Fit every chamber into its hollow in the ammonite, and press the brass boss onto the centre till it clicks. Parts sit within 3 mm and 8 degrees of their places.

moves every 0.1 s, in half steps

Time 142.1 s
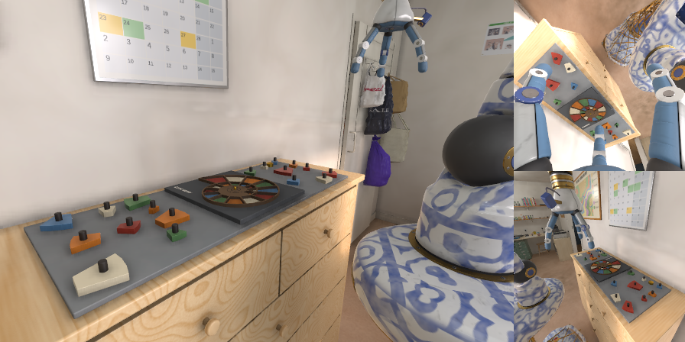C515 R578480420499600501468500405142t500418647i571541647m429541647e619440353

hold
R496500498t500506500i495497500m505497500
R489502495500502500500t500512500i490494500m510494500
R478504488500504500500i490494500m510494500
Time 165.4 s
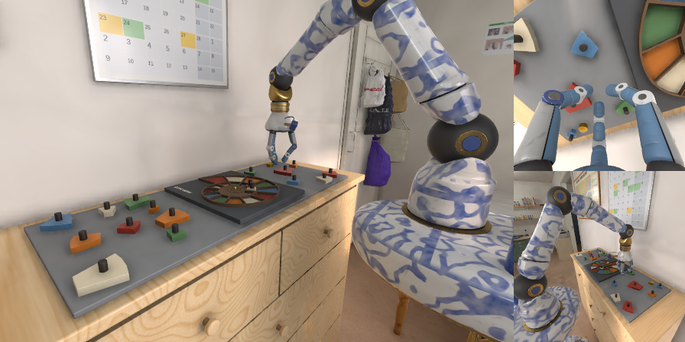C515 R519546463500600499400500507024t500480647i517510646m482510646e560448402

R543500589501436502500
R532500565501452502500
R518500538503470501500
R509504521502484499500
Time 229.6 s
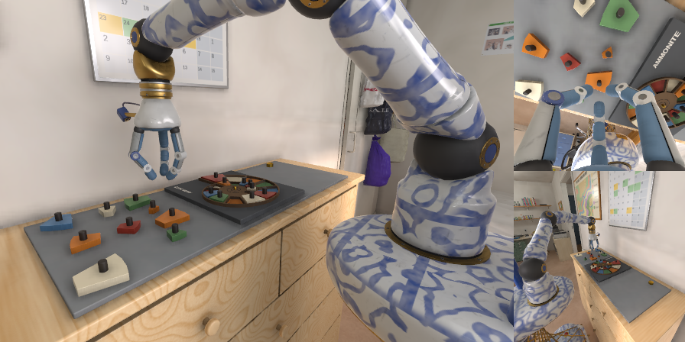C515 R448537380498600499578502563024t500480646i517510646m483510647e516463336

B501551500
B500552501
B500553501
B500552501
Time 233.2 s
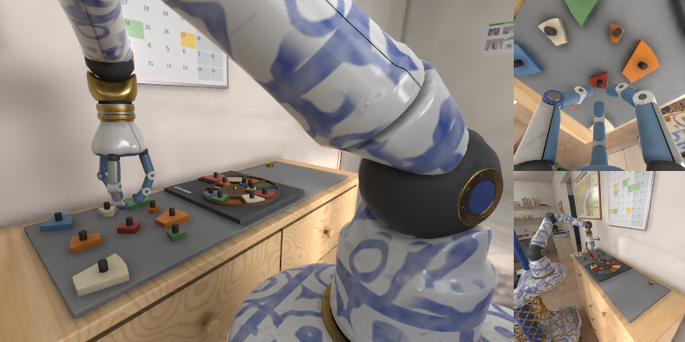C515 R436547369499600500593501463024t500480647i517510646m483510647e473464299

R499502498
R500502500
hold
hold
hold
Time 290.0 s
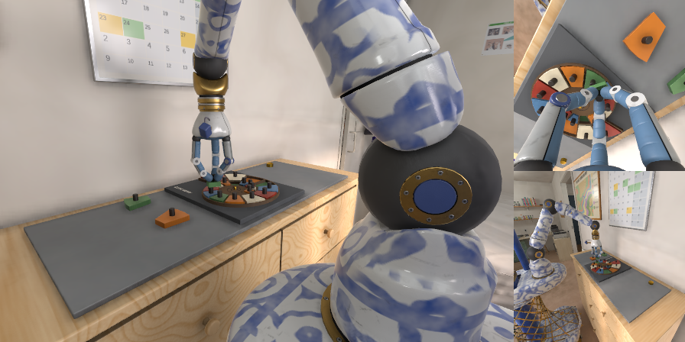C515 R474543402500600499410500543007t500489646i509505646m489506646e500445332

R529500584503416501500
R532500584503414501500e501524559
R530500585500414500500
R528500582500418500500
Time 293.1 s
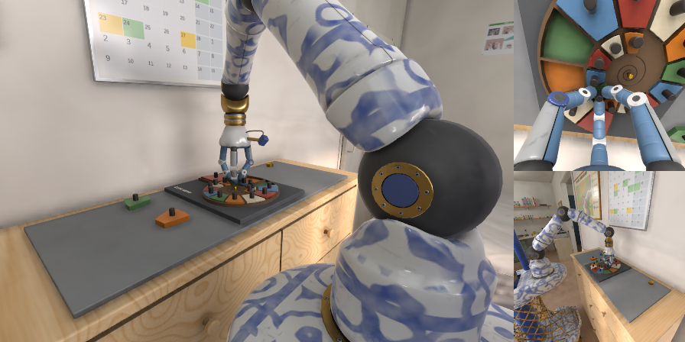C515 R484554430499600500412499452012t500486646i511506647m487507646e502457357

Rt500497500i504502500m497502500
Ri503502500m499501500
R500496500
R500486500
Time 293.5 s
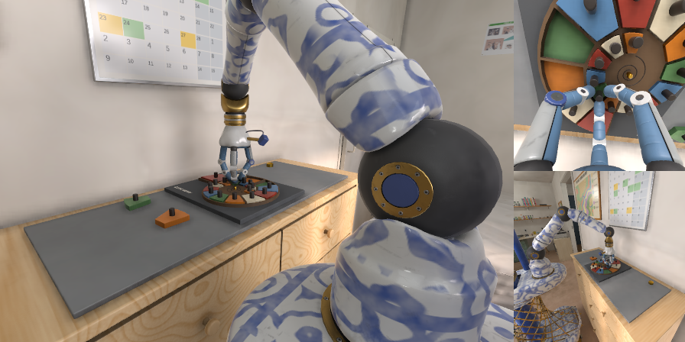C515 R484553430499600500412499452017t500484646i514508646m485508646e502457357

R497476499t500497500i503502500m498501500
R489468495501502502500
R478466488500506500500t500497500
R457474478500512500500
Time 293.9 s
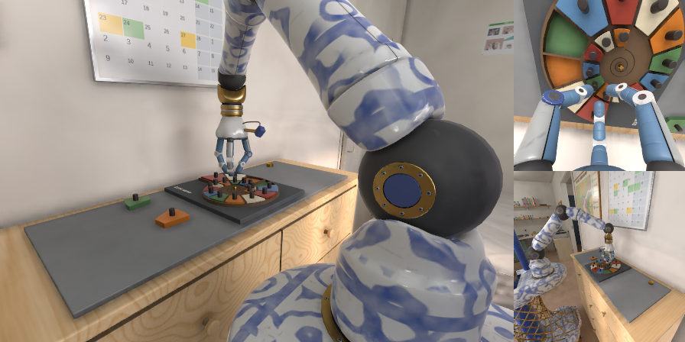C515 R481547428499600501411499455023t500481646i517510646m484509646e502455355

R436486468500516500500m499501500
R416494460500522500500e461506471
R401498453500526500500e453512469
R397500451500526500500e454514471
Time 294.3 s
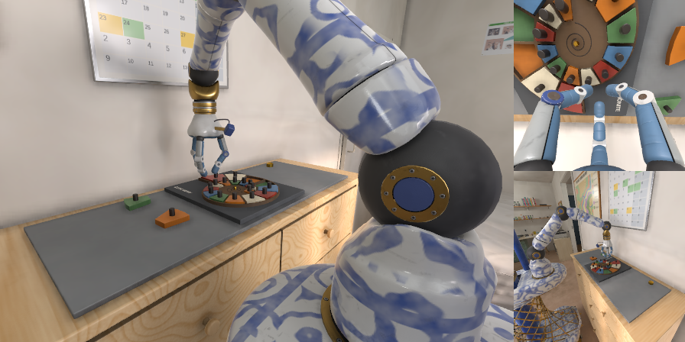C515 R463546420499600501405499469024t500480646i517510646m483510646e495456349

R397500451498526501500e456514474
R397500451498526501500e457518476
R397500451500526500500e457522476
R396500449500526500500e456528477
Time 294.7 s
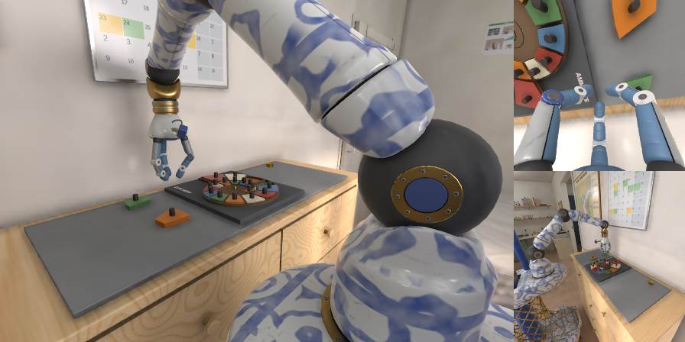C515 R442546409500600500401500488024t500480646i517510646m483510646e486460344

R400500451499526503500e458530480
R418500461499522503500
R441500472500516500500
R465500483500508500500
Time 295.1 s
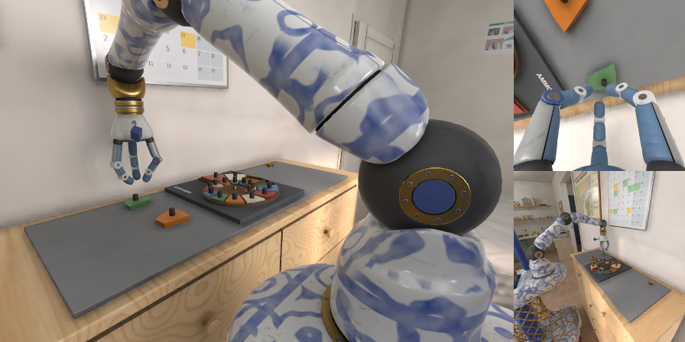C515 R426546402500600500400500502024t500480646i517510646m483510646e478466341

R483502492498504501500
R494504499
R500506500
R500506500
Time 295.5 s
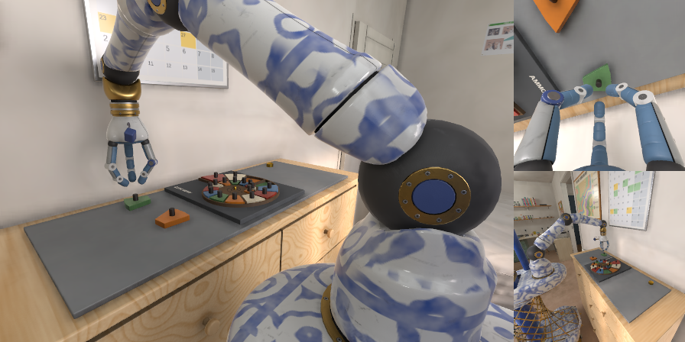C515 R425547401499600499400499503024t500480646i517510646m483510646e477467341

hold
hold
hold
R502500499
R502510499
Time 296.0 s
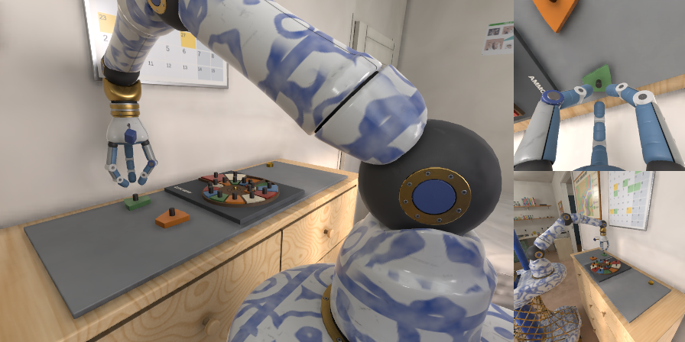C515 R425547401499600499400499503024t500480646i517510646m483510646e477467341

R501522502
R501530502
R501532502
R502530499
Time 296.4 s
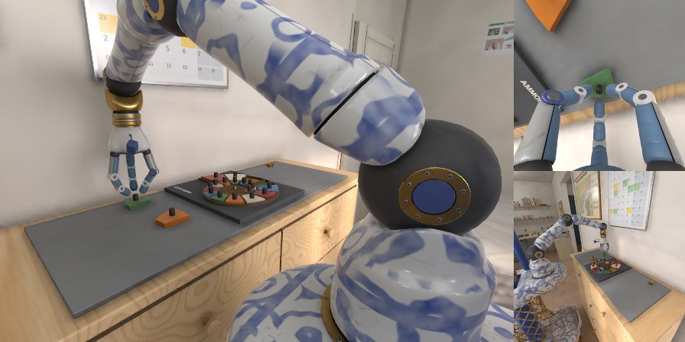C515 R425553401499600499400499503024t500480646i517510646m483510646e476469341

R500524500t500502500i498499500m502499500
R500516500t500504500i496498500m504498500
R500508500
Rt500504500i496497500m504498500
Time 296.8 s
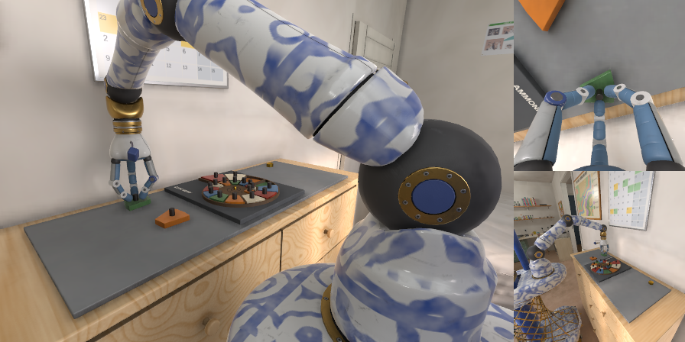C515 R425556401499600499400499503017t500484646i514508647m486508646e476470342

R500500500t500504500i496497500m504498500
R500500500t500504500i496497500m504498500
Rt500504500i496498500m504497500
Rt500502500m504497500
Rt500502499i497498498m503498498
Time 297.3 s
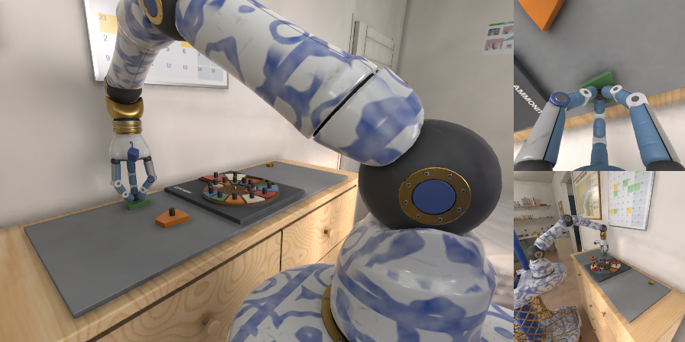C515 R425556401499600499400499503009t500487647i511506647m489506647e475470342

R500498500t500505497i492496495m507496495
R500492500t500506497i492495495m507496495
R502480499
R507464503501508502500
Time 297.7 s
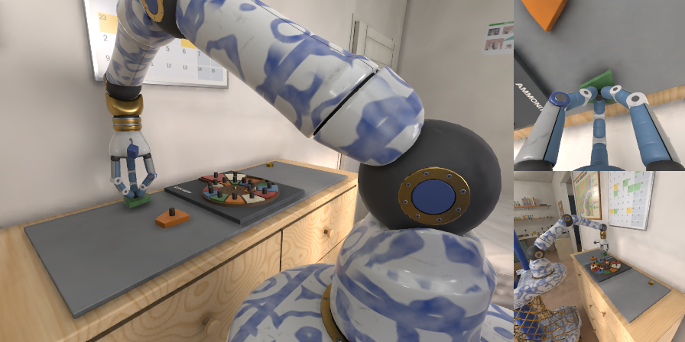C515 R425555401499600499400499503008t500488646i510506646m490506646e476469341

R515452504500518500500
R531450511500534500500
R544454516502552499500
R559470521500570500500t500506497i492495495m508496496e514478488
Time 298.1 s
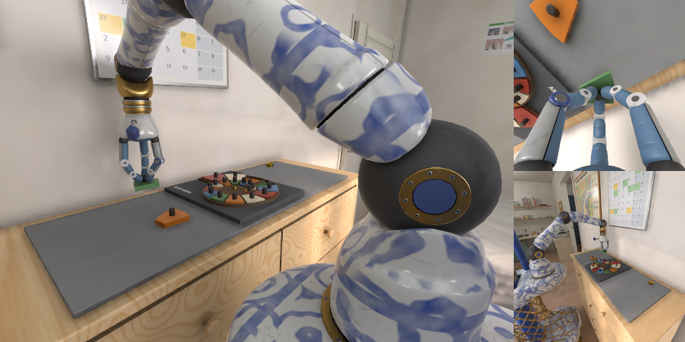C515 R432544404499600501405498532008t500488646i510506646m490506646e480464340

R569484524499580498500t500507496i491495494m509495495
R573494526499586498500t500508496i490494494m510494494
R574498528500586500500
R573498526500586500500
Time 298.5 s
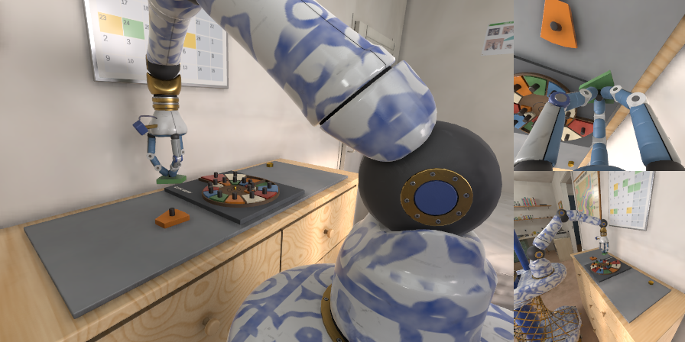C515 R447543409499600500441499581007t500488646i510505646m490506646e482460338

R573498526500586500500
R573500526499586498500e502498499
R575500527499588498500e498502501
R573500526499586498500
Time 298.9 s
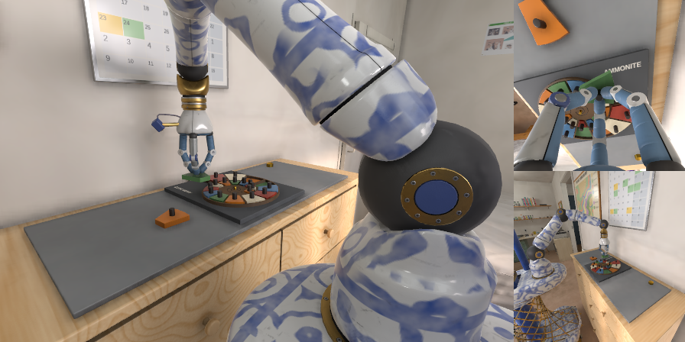C515 R463543415499600500500500600007t500488646i510505646m490506646e484459339

R573498526500586500500
R573498526502586499500
R574498525502586499500
R573500526500586500500e497512517
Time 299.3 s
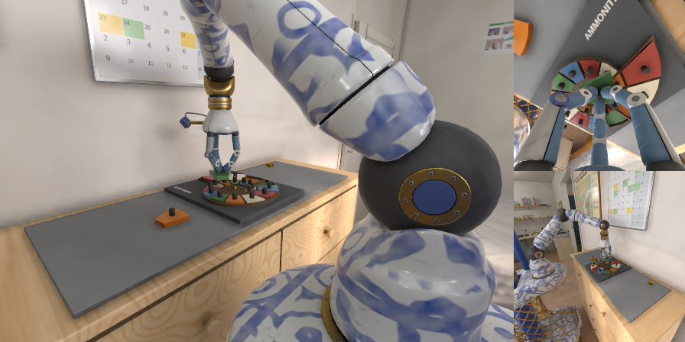C515 R478543420499600501558500581007t500488646i510505646m490506646e485459341

R575500527500588500500
R573500526500586500500
R573500526500586500500
R573500526500586500500
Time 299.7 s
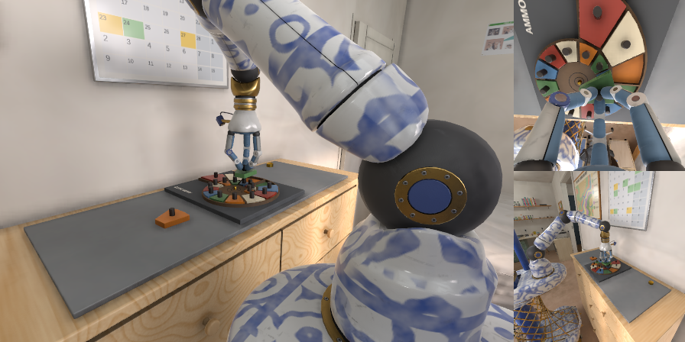C515 R493543425499600500595501531007t500488646i510505646m490506646e485462346

R570500526502584499500e498522530
R562502521502572499500e499522527
R546508515500554500500e499518524
R528518510500532500500
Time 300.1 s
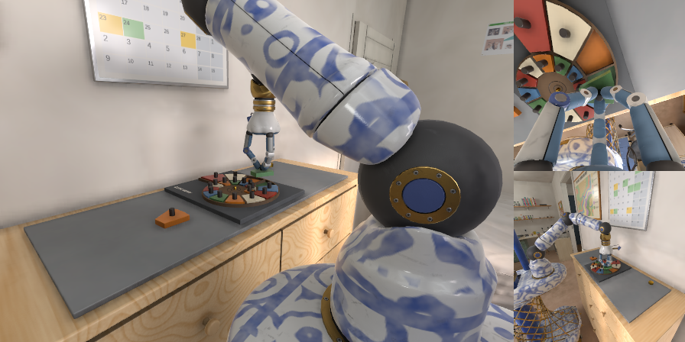C515 R505545430499600501599501485007t500488646i510505646m490506646e485466351

R513526506502516499500
R504526502502506499500
R500518500
R500510500
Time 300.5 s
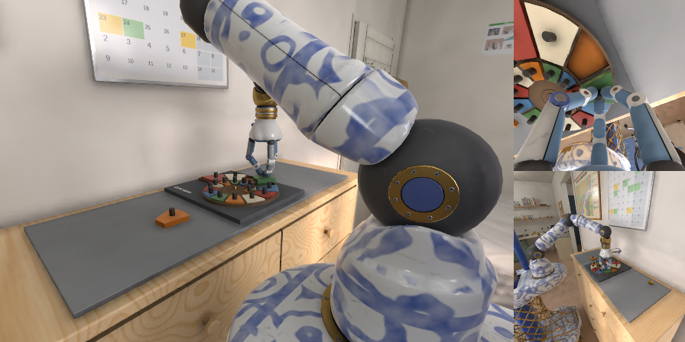C515 R506549430499600501598501481007t500488646i510505646m490506646e484468353

R500504500
hold
hold
R500502500498500501500
R501508502497502499500
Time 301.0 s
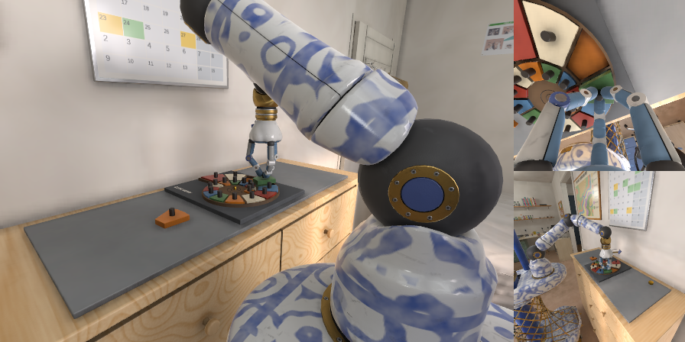C515 R506550430499600501598501481007t500488646i510505646m490506646e484469353

R502510503
R501510502499500498500
R500510500
R499510498
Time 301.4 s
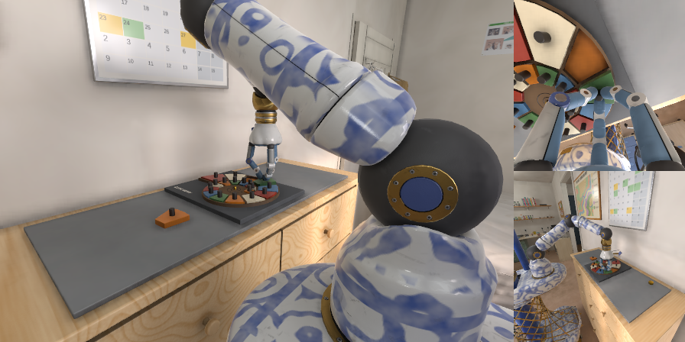C515 R506552430500600500598500480007t500488646i510505646m490506646e484470354

R500508500
Ri492495496m510495495
R500500500
R501500502
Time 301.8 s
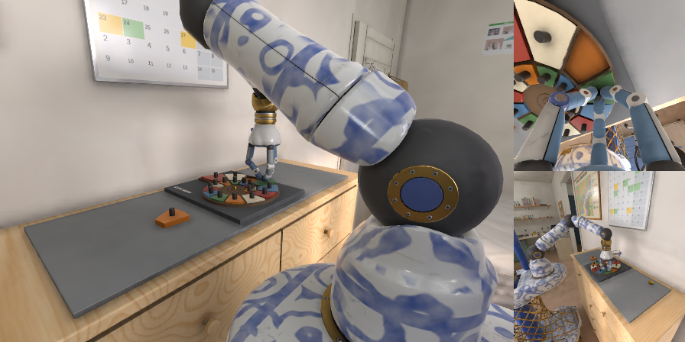C515 R505553430500600500598500480007t500488646i510505646m490506646e484470354

hold
hold
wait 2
R503500501
R503498501
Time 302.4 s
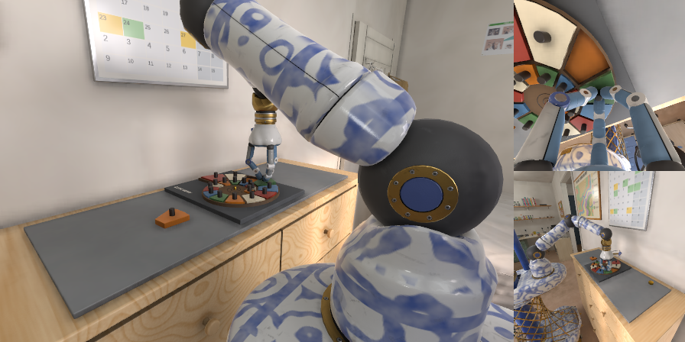C515 R506552430500600500598500480007t500488646i510505646m490506646e484470354

R503494501
R503490501
R500490500
R500492500
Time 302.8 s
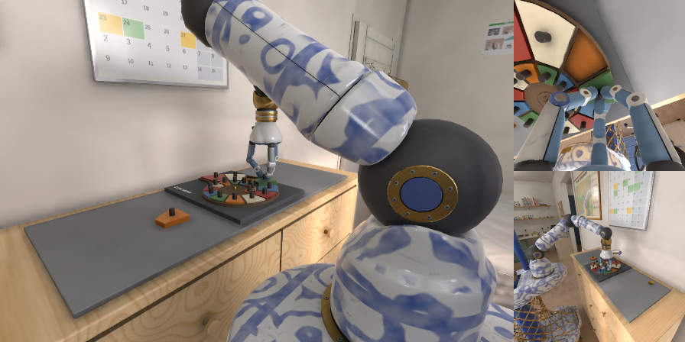C515 R506551430500600500598500480007t500488646i510505646m490506646e484469354

hold
R500498500
hold
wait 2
R500500500498500501500
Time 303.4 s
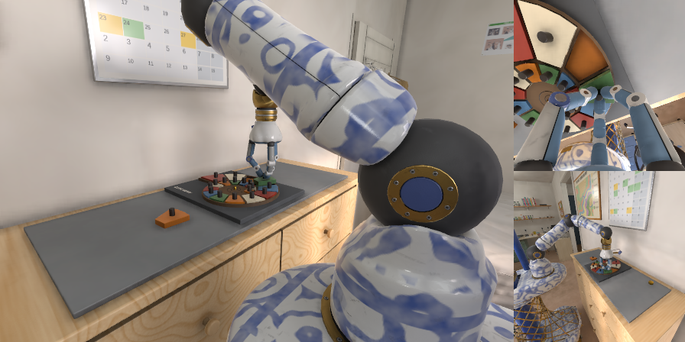C515 R506551430500600500598500480007t500488646i510505646m490506646e484469354

R500500500497504502500
R501502502495506503500
R501504502
R500508500498502501500
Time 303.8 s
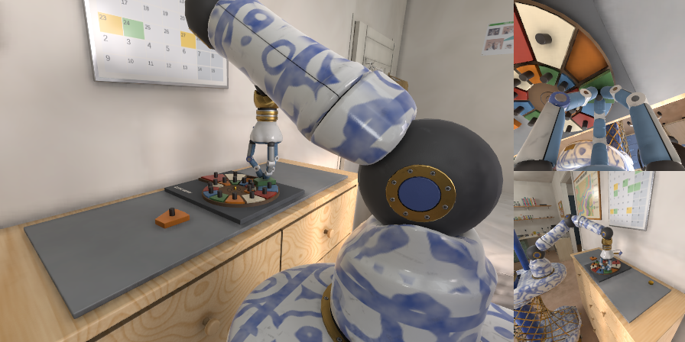C515 R506551430498600497597501478007t500488646i510505646m490506646e485470356

R499510498
R500510500
hold
hold
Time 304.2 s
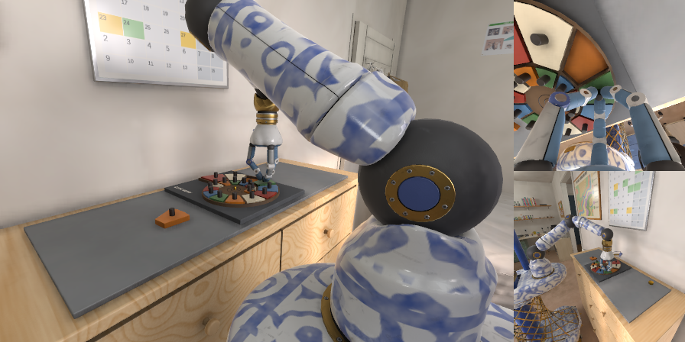C515 R506553430498600497597501477007t500488646i510505646m490506646e485471356

Rt500509495m509494494
hold
Rt500507497i493496497m507495496
R500500500t500502499i498499499m502498499
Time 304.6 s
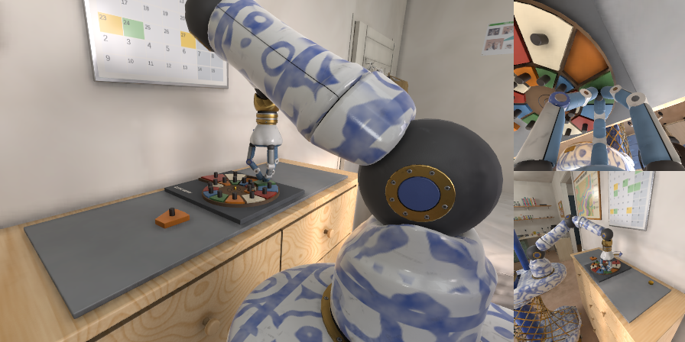C515 R506553430498600497597501477007t500489646i510505646m490506646e485471356

R500502500t500499500i501500500m499500500
Rt500498500m499501500
Rt500498500i502501500m499501500
Rt500498500m498501500
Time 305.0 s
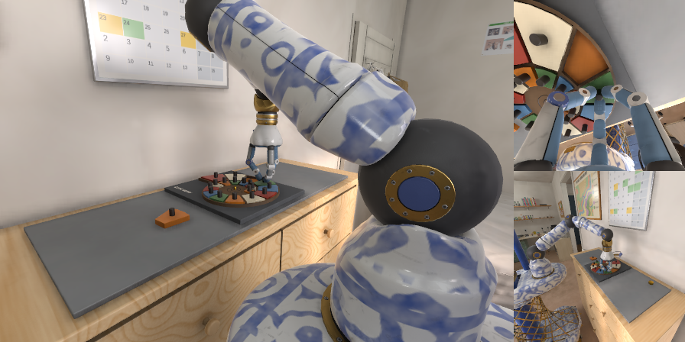C515 R506553430498600497597501477011t500486646i512506647m488507646e485471356

Rt500497500i503502500m497501500
Rt500498500
R500498500t500498500i503502500m498501500
R500488500
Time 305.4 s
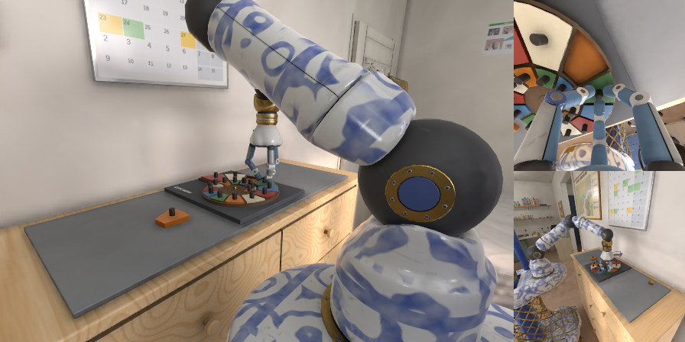C515 R506553430498600497597501477017t500484646i514508647m486508646e485471356

R499476498t500497500i503502500m497502500
R492466491
R482464481
R463476462
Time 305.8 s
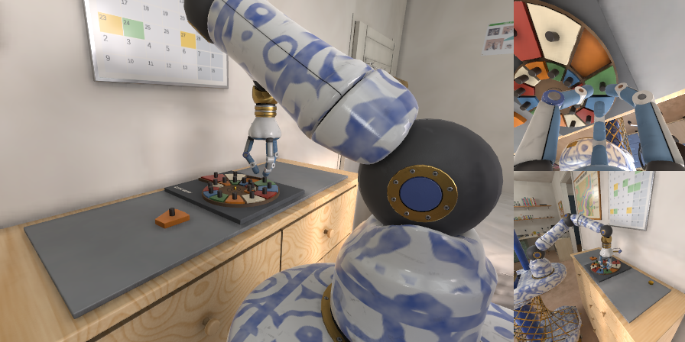C515 R504547429498600497597501477023t500481646i517509647m483510646e485468353

R445488446
R426496429502498499500e465484422
R415498420e465486411
R409500414e470488407
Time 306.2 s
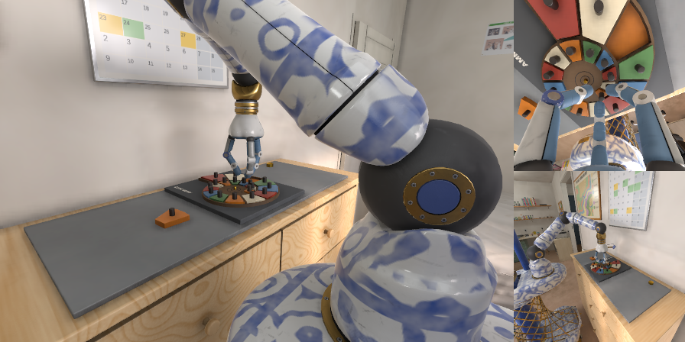C515 R490546415499600499598501478024t500481646i517510647m483510646e479464338

R412500415500500500500e476488410
R412500415500498500500e480492412
R412500415500498500500e484496415
R409500414
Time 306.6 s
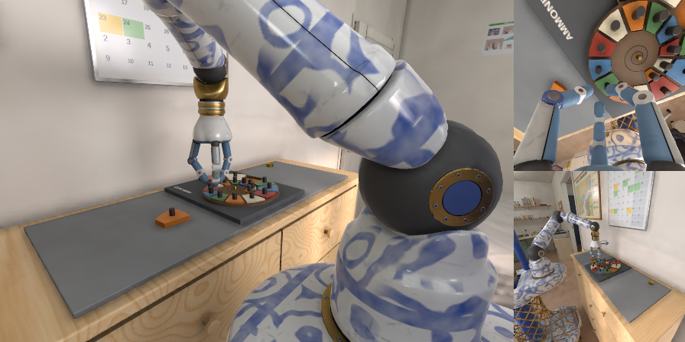C515 R471546397499600500598501479024t500481646i517510647m483510646e474462319

R414500418500500500500
R427500431
R446500447500498500500
R467502469
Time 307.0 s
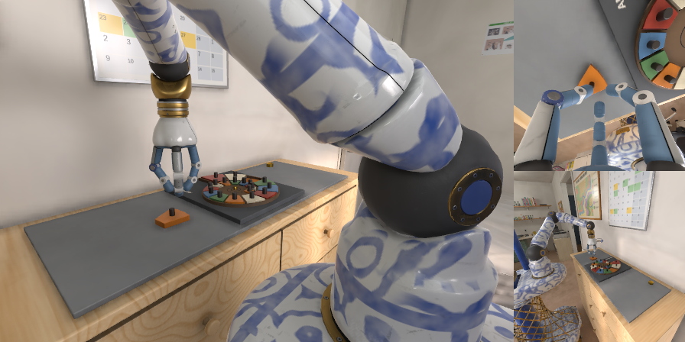C515 R456546382499600500598501479024t500481646i517510647m483510646e473462306

R486504486
R495506496
R500508500
hold
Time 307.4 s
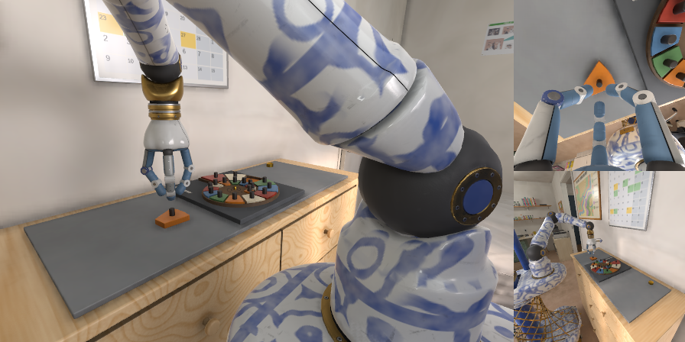C515 R454547380499600500598501480024t500481646i517510647m483510646e473463304

R501502502
hold
hold
R500510500
R500522500
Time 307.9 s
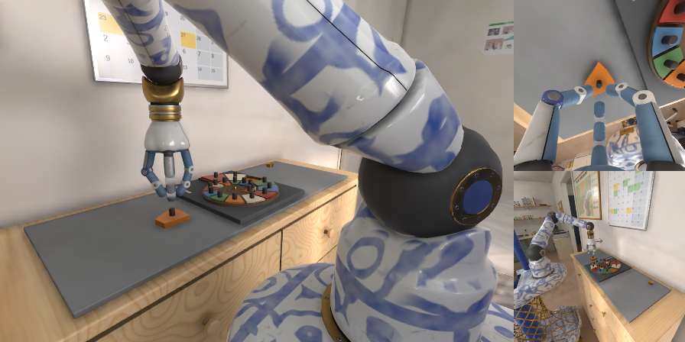C515 R454548381499600500598501480024t500481646i517510647m483510646e473463305

R499532498e487518499
R499532498
R500530500
R501524502t500502500i497499500m502499500
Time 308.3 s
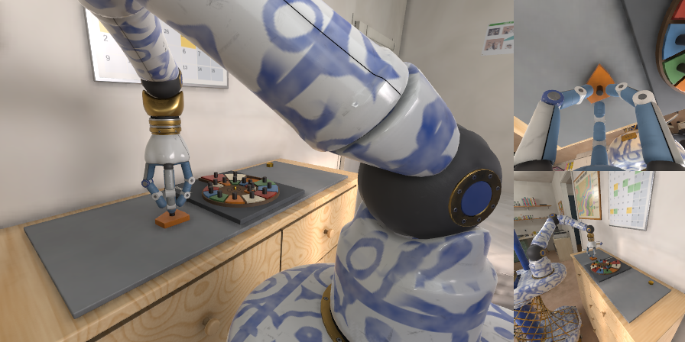C515 R454554380499600500598501480024t500481646i517510647m483510646e470466305

R503516501t500504500i495498500m504498500
R500508500
Rt500504500i495497500m504497500
Rt500504500i495497500m504497500
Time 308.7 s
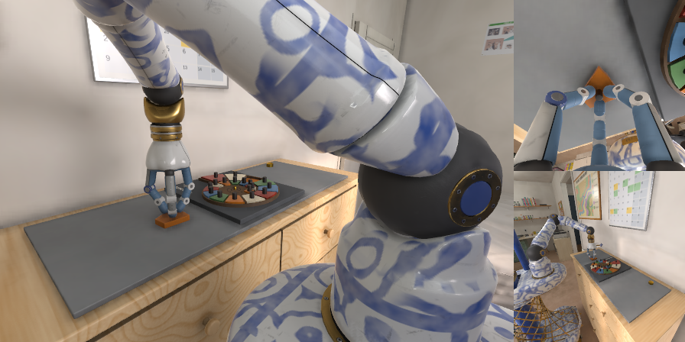C515 R454557381499600500598501480015t500485646i513508647m487508646e470467306

R500500500t500504500i495497500m504497500
Rt500504501i495497500m504498500
Rt500501500i498498499m502499499
Rt500503498i494496496m506497497
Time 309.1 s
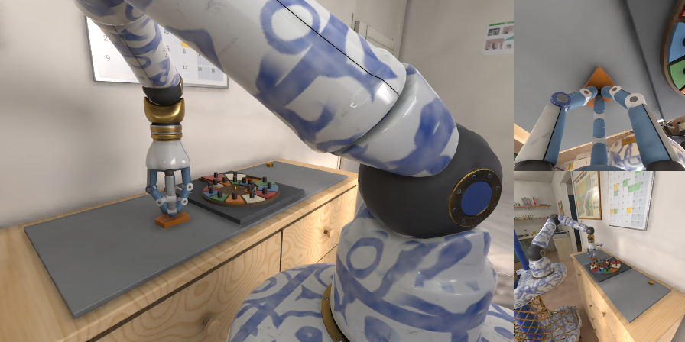C515 R454557381499600500598501480009t500487647i510506648m489506647e470467306

R500500500t500507496i490494493m510494494
R500492500t500508495i488494492m511494493
R503480501
R508464509i490495494
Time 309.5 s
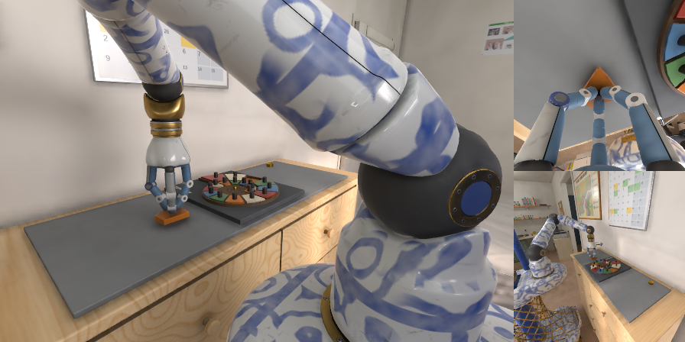C515 R454554381499600500598501480007t500488646i509505646m489506646e470466305

R516452521
R529448541
R545456561500498500500
R560470583e504496567
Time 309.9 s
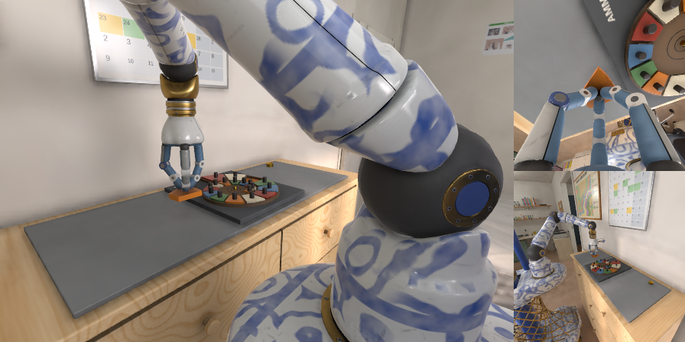C515 R461545390499600500598501481007t500488646i509505646m489506646e474462311

R570484598500498500500
R574494604502496499500
R576498603
R575500602500498500500
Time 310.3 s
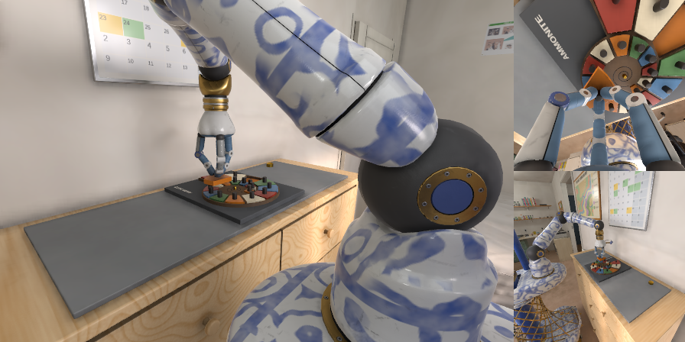C515 R477544412499600500598501483007t500488646i509505646m489506646e475463330

R575500602500498500500e522526598
R573500603502496499500e527530598
R574500600503496501500e534530595
R561504584
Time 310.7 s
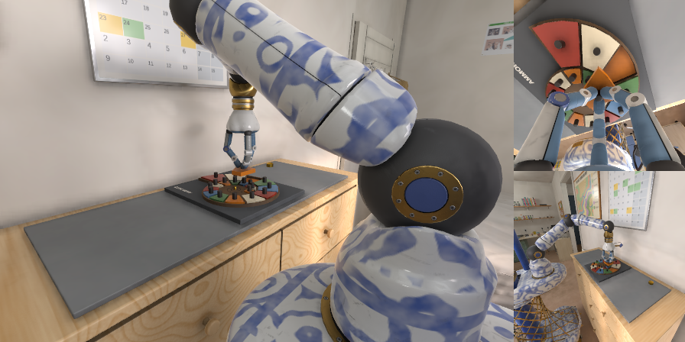C515 R492544433499600500599501485007t500488646i509505646m489506646e481469350

R547510563501498502500
R527518537
R516528521
R504526507
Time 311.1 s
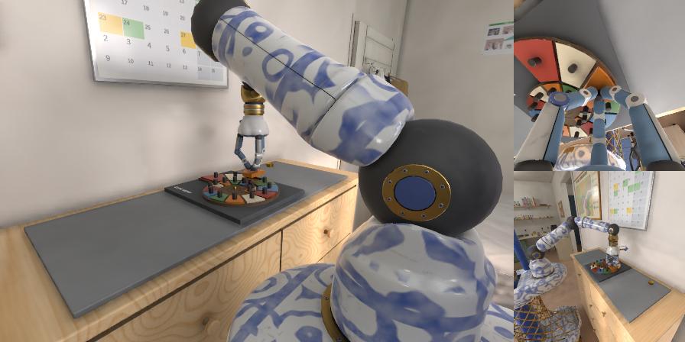C515 R497548440499600500599501486007t500488646i509505646m489506646e486474360

R501518502
R497510499
hold
R500502500
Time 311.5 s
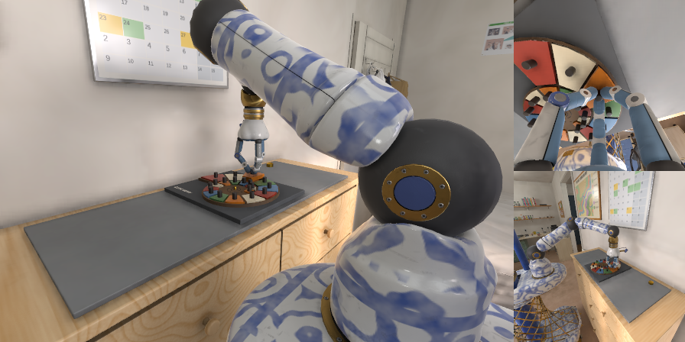C515 R497550440499600500599501486007t500488646i509505646m489506646e485475360

hold
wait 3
R500502500
R500506500498498501500
R500508500
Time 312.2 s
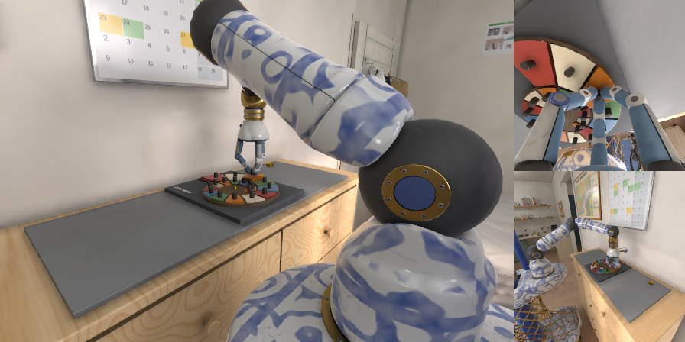C515 R497551440498600500599502486007t500488646i509505646m489506646e486475361

R500510500
R500510500
R500510500
hold
